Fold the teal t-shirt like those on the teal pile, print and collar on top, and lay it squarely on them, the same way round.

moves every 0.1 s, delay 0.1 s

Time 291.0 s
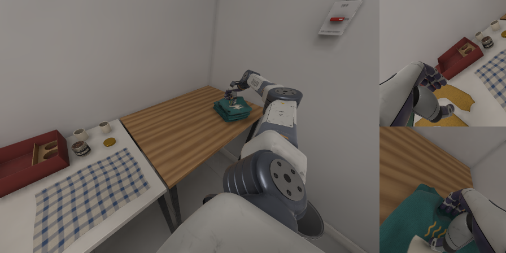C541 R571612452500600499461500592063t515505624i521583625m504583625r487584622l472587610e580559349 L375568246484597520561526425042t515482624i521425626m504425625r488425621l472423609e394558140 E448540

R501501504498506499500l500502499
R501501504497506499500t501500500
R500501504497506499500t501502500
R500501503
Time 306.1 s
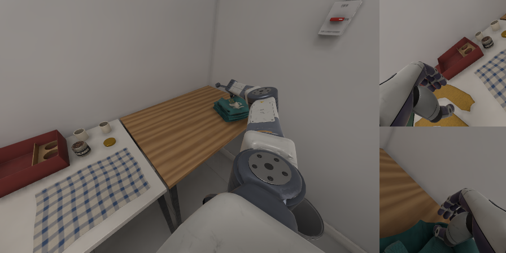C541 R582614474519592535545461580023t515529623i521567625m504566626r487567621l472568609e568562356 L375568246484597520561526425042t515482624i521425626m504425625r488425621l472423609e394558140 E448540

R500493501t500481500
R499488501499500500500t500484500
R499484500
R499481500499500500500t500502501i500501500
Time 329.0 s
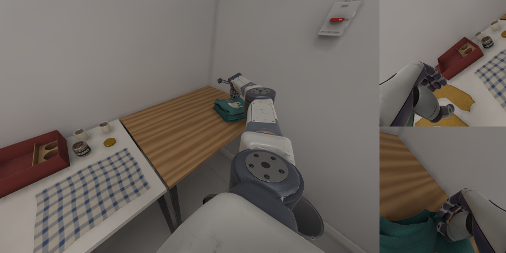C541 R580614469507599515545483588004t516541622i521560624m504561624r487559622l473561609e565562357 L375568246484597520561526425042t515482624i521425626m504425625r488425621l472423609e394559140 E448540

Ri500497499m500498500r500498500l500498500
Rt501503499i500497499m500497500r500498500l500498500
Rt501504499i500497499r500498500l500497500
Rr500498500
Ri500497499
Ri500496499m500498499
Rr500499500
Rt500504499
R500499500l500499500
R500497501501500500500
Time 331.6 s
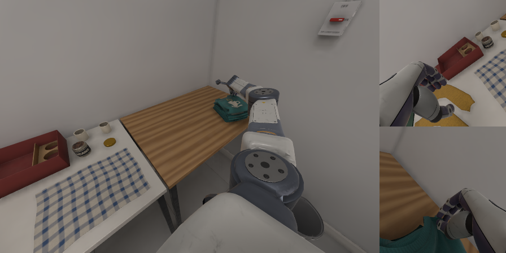C541 R580610475516593534540463584000t515543622i521557625m504556624r487552622l472555609e568562356 L375568246484597520561526425042t515482624i521425626m504425625r488425621l472423609e394559140 E448540

R500501501501500499500
hold
hold
hold
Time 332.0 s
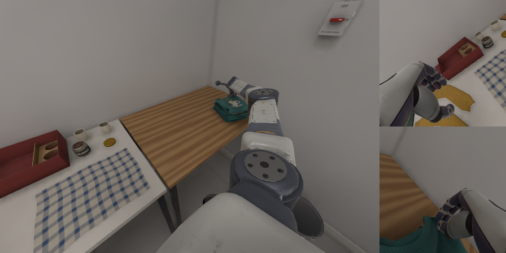C541 R580610476517592535539461583000t515543622i521557625m504556624r487552622l472555609e568563356 L375568246484597520561526425042t515482624i521425626m504425625r488425621l472423609e394559140 E448540

hold
R500501501
R500502502
R500503503501500500500
R501503503
R501504502
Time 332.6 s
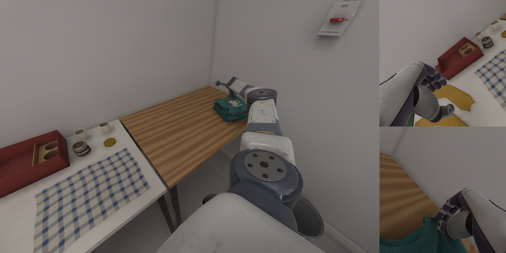C541 R580611476516592536539461583000t515543622i521557625m504556624r487552622l472555609e567563357 L375568246484597520561526425042t515482624i521425626m504425625r488425621l472423609e394559140 E448540

R500505501
R500505500
R500505500
R500504500499500500500
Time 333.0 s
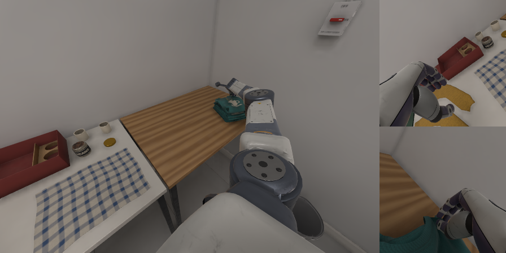C541 R580613477517592536539460583000t515543622i521557625m504556624r487552622l472555609e566564357 L375568246484597520561526425042t515482624i521425626m504425625r488425621l472423609e394559140 E448540

R500504500
R501504499499500500500
R501503499
hold
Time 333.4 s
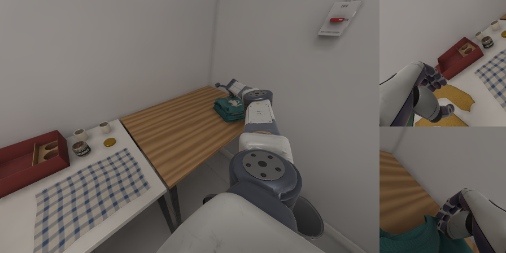C541 R581614477517592535539461583000t515543622i521557625m504556624r487552622l472555609e565564357 L375569246484597520561526425042t515482624i521425626m504425625r488425621l472423609e394559140 E448540

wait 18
Rt501504499i500496499m500499500r500501500
R500499501t500498500i500500499m500502500r500505500l500504500
Rt500491502i500503501m500505501r500508500l500507500
R501498502501500500500t499488502i500506501m500507501r500508500l500507500
R501498502t500486502i500507501m500507501r500509500l500508500
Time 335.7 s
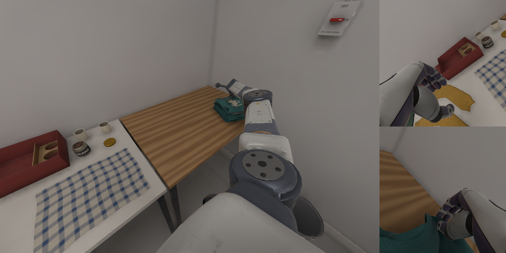C541 R581614477517592535539461583003t515540623i521558625m504558625r487557622l473558609e565565357 L375568246484597520561526425042t515482624i521425626m504425625r488425621l472423609e394559140 E448540

R501498502502500499500l500507500
R500498502t500490500i500504500m500504500r500506500l500507500
R500498501t500491500i500504500m500504500r500504500l500505500
R500497501
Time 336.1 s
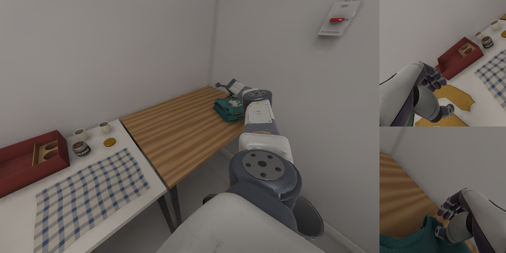C541 R581613477517591537539459582022t515528625i521565626m504565626r487566622l472567609e564565358 L375568246484597520561526425042t515482624i521425626m504425625r488425621l472423609e394559140 E448540

R500495500t500495500
R500492500
R500488499500499500500t500502500
R500484498499498501500t500504500
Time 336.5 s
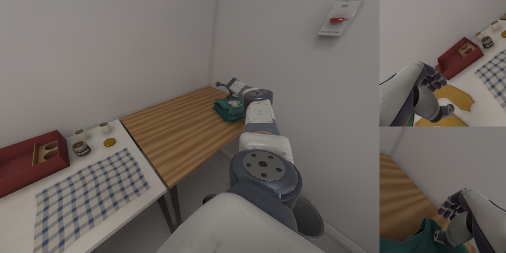C541 R581611477517591537539459583032t515521624i521568626m504568626r487568622l472570609e565564357 L375568246484597520561526425042t515482624i521425626m504425625r488425621l472423609e394559140 E448540

R501480497497498501500
R500478497496497502500t500503500
R501477496496496502500
R503477493496494502500
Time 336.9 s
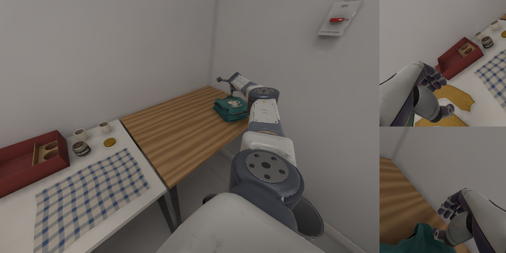C541 R581604477515593534537462585028t515525624i521568626m504568626r487568622l472570609e568561356 L375568246484597520561526425042t515482624i521425626m504425625r488425621l472423609e394559140 E448540

R504477491495493502500
R505476488494492502500
R505476487493491502500
R506477485493490502500
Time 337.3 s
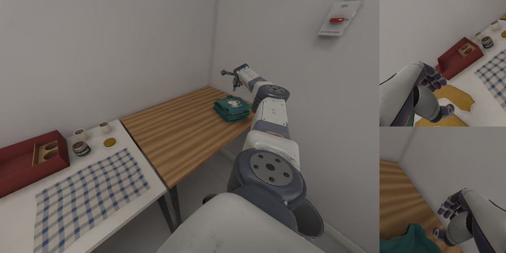C541 R582595473510595529530469590027t515526624i521568626m504568626r487568622l472570609e572558354 L375568246484597520561526425042t515482624i521425626m504425625r488425621l472423609e394559140 E448540

R506478484492489502500
R507478483493489502500
R506478483493490502500
R506479482493490501500
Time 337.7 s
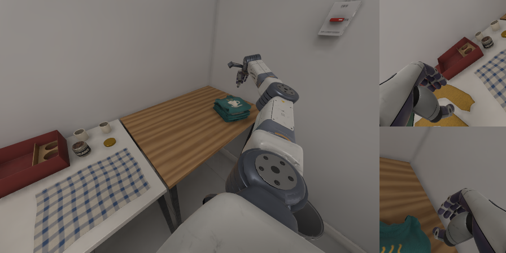C541 R584586466504598520517479596027t515526624i521568626m504568626r487568622l472570609e576556352 L375568246484597520561526425042t515482624i521425626m504425625r488425621l472423609e394559140 E448540

R506481482493490501500
R506482482494490500500
R505484483494491500500
R505485483495492500500
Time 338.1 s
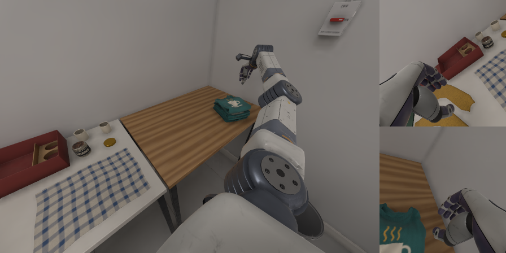C541 R587578459500599512504488599027t515526624i521568626m504568626r487568622l472570609e577555351 L375568246484597520561526425042t515482624i521425626m504425625r488425621l472423609e394559140 E448540

R504487484495492500500
R504488485496492499500
R503490487496493500500
R503492489497495500500
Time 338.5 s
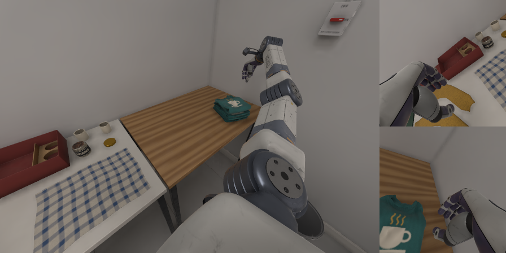C541 R589572452500600506493494600027t515526624i521568626m504568626r487568622l472570609e578553351 L375568246484597520561526425042t515482624i521425626m504425625r488425621l472423609e394559140 E448540

R502494492497496500500
R501497495
hold
hold
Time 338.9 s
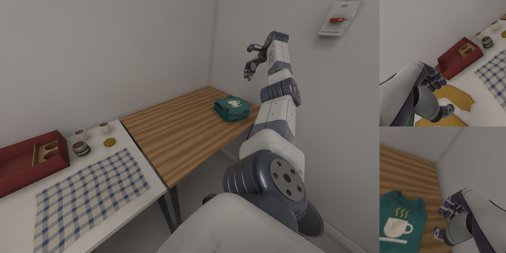C541 R589570449499600502487498599027t515526624i521568626m504568626r487568622l472570609e577552351 L375568246484597520561526425042t515482624i521425626m504425625r488425621l472423609e394559140 E448540

R500500500
hold
R498499499t500497500i500503500m500503500r500503500l500503500 Lt500503500i500497500m500497500r500497500l500497500
R496499496500499500500
R493499493t500494500i500506500m500506500r500506500l500506500 Lt500505500i500495500m500495500r500495500l500495500
R490499490500498500500
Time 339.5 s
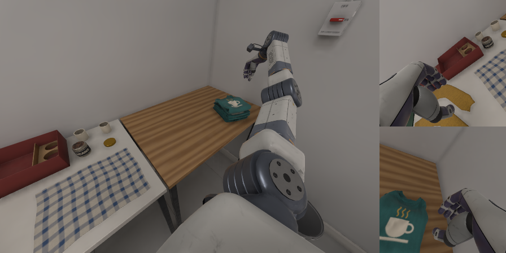C541 R589569448499600502486498599031t515524624i521570626m504570626r487571622l472572609e578553350 L375568246484597520561526425045t515483624i521423626m504423625r487423621l472420610e394559140 E448540

R487499488500498500500t500493500i500506500m500506500r500506500l500506500 Lt500505500i500495500m500495500r500495500l500495500
R485499486500498500500
R484499484500498500500t500494500i500506500m500506500r500506500l500506500 Lt500505500i500495500m500495500r500495500l501495500
R482499482500497500500t500496500
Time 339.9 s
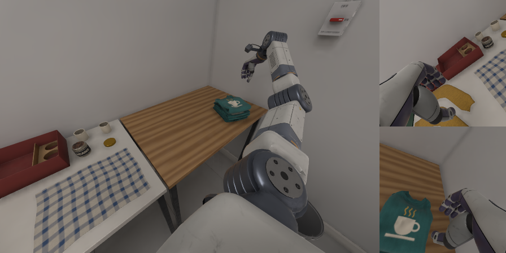C541 R584569443500600502484498599044t515517624i521576626m504577626r487577622l472579609e585557346 L375568246484597520561526425056t515488625i521418626m504418625r487417621l472415610e394559140 E448540

R481499481500497501500t500494500i500506500m500506500r500506500l501504500 Lt500505500i500495500m500495500r500495500l501497499
R480499480500497501500l500503500 Ll500498499
R479499479499497501500t500493500i500506500m500506500r500506500l500507500 Lt500505500i500495500m500495500r500495500l500496499
R478499478499496500500
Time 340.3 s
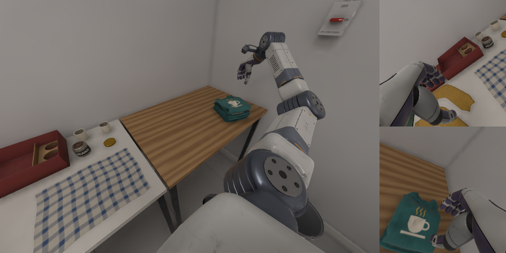C541 R576569436500600503480497598057t515511624i521583626m504583626r487583622l473584609e591559340 L375568246484597520561526425066t515493625i521413626m504413625r487412621l473413610e394559140 E448540

R477499478499496500500t500494500i500506500m500506500r500506500l500506499 Lt500505500i500495500m500495500r500495500l499493498
R477500477500496500500 Lt500504500l499495498
R477500477500496501500t500494500i500506500m500506500r500506500l500505498e507507492 Lt500506500i500495500m500495500r500495500l499494498
R478500477500496501500 Lt500504500
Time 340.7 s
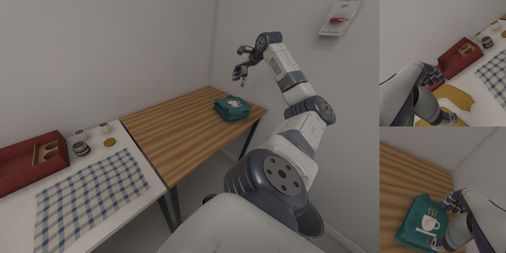C541 R567568427500600502475498597069t515505624i521589626m503589626r487589622l472592608e596561335 L375568246484597520561526425076t515498625i521407626m504407625r487407622l472407608e394559140 E448540

R477500478499496500500t500493500i500506500m501506500r500507500l500505498 Lt500505500i500495500m500495500r500495500l500496498
R478501477499497500500
R478501477499497500500t500494500i500506500m500506500r500506500l500505498 Lt500505500i500495500m500495500r500495500l500495498
R480501478499497500500 Li500497500
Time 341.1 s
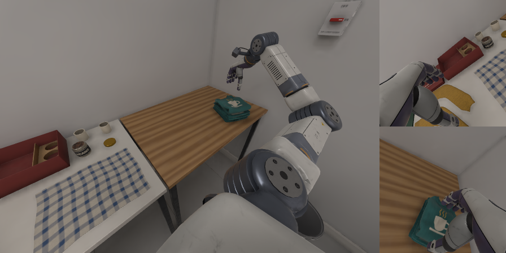C541 R558568418500600502471498596083t515498624i521596626m504596626r487597622l472597606e598563332 L375569246484597520561526425088t515504625i521402626m504402625r487402622l472404606e394559140 E448540

R480501479499496500500t500494499i500506499m500506499r500506500l500505498 Lt500504499i500496499m500495500r500495500l499494497
R481501480499496500500 Ll500497498
R483501482499497500500t500494499i500505499m500506500r500506499l499505497 Lt500504499i500496499m500495500r500495500l500496498
R484501483499497500500i500504499
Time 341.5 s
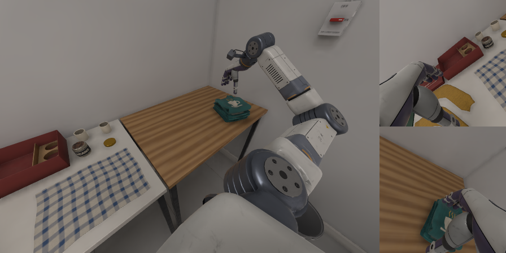C541 R551569409500600501466499594096t515492624i521602625m504602625r487603622l472601604e600564329 L375569246484597520561526425096t515509624i521397625m504397625r487396622l472398604e394559140 E448540

R485501485m500503500
R487501486500498501500e501504498
R489501488500498500500l501499501e499504501
R491501490499498500500
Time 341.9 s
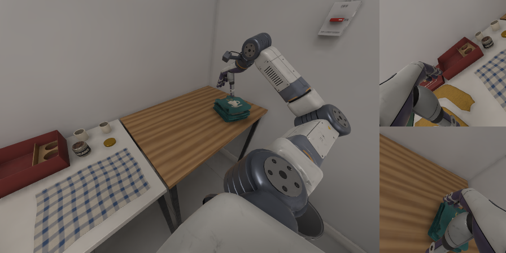C541 R545569403500600501463499593096t515488623i521606624m504606625r487606621l472604602e601565328 L375569246484597520561526425096t515512623i521394624m504394625r487393622l472395602e394559140 E448540

R494501493l501500500
R497500497l500501500
hold
hold
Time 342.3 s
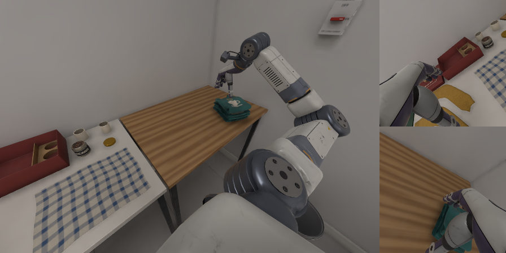C541 R542569400500600500462500592096t515488623i521606624m504606625r487607621l473603603e601565328 L375568246484597520561526425096t515512623i521394624m504394625r487393622l472395602e394558140 E448540

hold
hold
hold
hold
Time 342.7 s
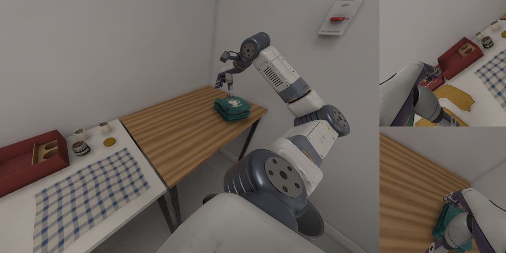C541 R542569400500600500462500592096t515488623i521606624m504606625r487606621l472604602e601565328 L375568246484597520561526425096t515512623i521394624m504394625r487393622l472395602e394559140 E448540

hold
hold
hold
hold
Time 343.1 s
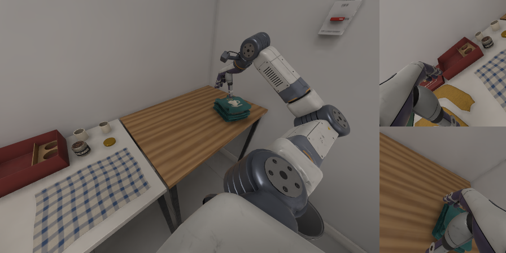C541 R542569400500600500462500592096t515488623i521606624m504606625r487606621l472604602e601565328 L375568246484597520561526425096t515512623i521394624m504394625r487393622l472395602e394559140 E448540

done
